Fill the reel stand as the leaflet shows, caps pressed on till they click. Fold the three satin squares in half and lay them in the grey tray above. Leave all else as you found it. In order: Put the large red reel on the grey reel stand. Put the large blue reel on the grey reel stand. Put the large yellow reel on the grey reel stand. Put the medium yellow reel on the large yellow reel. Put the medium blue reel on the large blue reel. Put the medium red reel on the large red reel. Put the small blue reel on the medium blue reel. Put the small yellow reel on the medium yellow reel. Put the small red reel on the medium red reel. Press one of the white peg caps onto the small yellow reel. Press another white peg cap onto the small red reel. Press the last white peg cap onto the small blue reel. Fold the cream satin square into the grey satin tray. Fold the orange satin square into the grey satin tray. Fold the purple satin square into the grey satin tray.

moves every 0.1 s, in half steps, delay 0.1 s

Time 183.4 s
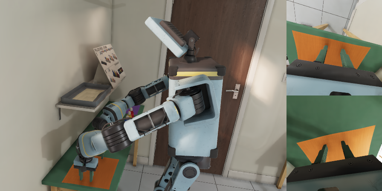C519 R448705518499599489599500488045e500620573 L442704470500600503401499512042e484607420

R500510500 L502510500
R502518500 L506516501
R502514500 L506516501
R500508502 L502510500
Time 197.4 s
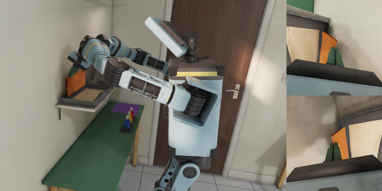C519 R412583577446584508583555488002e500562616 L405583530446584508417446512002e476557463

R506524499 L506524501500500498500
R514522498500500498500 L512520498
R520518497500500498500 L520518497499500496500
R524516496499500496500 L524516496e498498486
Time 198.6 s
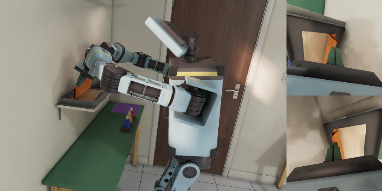C519 R424596575453588507587547487002e503569622 L417595528454588506413453513002e474562456

R522520499499500494500 L522520497499500492500
R522520499499500492500 L522520497499500492500
R522520497499500490500 L522522497499500492500
R521520495499500492500e503500506 L522522497499500492500
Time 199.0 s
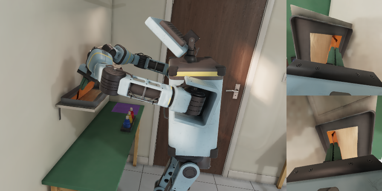C519 R429600575458591506590542487002e504571624 L422599527458591506410458513002e473564454

R520522497499500492500 L522522497499500492500
R520522499499500492500 L522522497499500490500
R522522497499500490500 L520520499499500490500
R520522497499500490500 L520522499499500492500
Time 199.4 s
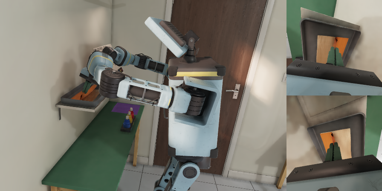C519 R434605574464593505592536487002e505572625 L427605527465593505408464513002e473567453

R520522497499500492500 L520522497499500492500
R518520497499500492500 L518522495499500492500
R516518498499500494500 L516518498499500492500
R514516498499500494500 L514516498499500494500
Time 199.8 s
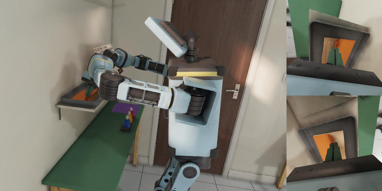C519 R437609573470595504594531486002e505574626 L431609526469595504406469514002e473569452

R512514498 L512514498499500496500
R508510499499500496500 L508510499e499498496
R506508499 L506508499500500498500
L504504499500500498500
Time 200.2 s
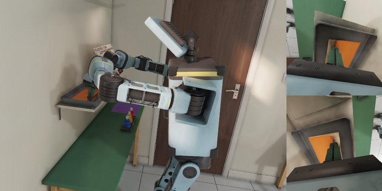C519 R440612573473596504595528486002e505575627 L433612526472596504405472514002e472570451

hold
hold
R500500500500500500516 L500500500500500500516
hold
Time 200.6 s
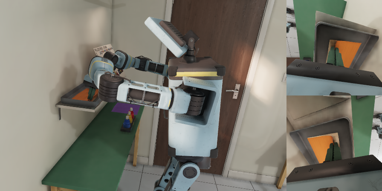C519 R440613573473596504595527486002e505576627 L434612526473596503405473514002e472570451

hold
hold
L500498500
R504492499 L502490500500500502500
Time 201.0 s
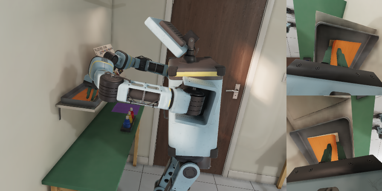C519 R440613573473596504595527486018e505576627 L434612526473596503405473514018e472570451

R508482499501500504500 L506482501
R510472499501500506500 L510472501501500504500
R512466498501500506500 L512466500501500506500
R514458498501500508500 L512458498501500508500
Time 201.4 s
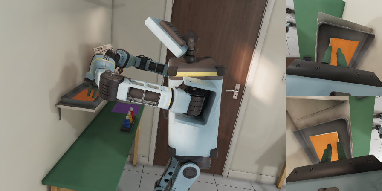C519 R442609572470595504594530486018e506574627 L435608526471595504406470514018e473568451

R514454498501500508500 L514452498503500508500
R518450497501502508500 L520450497501500508500
R527452494499506508503 L525452494501500508503
R542468494495514509500e517482516 L541468490501500508500
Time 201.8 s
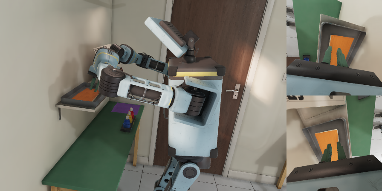C519 R447597571464593505592537485021e508569629 L440596525464593505408464513021e474562448

R555486492491522507500e519490521 L556486486501498506500
R567498490489526506500 L566496484503496504500e504488473
R571500489489528506503 L570500481503498504503
R573498489489530508500 L572498481501498504500
